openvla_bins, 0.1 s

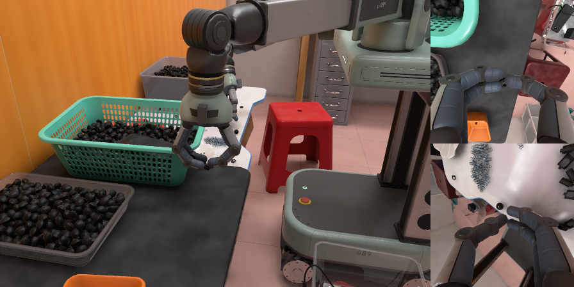R 64 -97 1304, 13 97 -21, -16 23 96, 0, tips 0 -1 141, 12 15 146, -12 15 146. L -18 43 691, -2 90 43, 99 8 -13, 3, tips 0 12 129, 12 -7 130, -12 -8 130. Camera 540, 0 -90 -44

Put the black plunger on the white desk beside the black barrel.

128 128 128 128 128 128 0 128 128 128 128 128 128 128 128 128 130 139 135 128 128 128 2 128 128 128 128 128 128 128 128 128
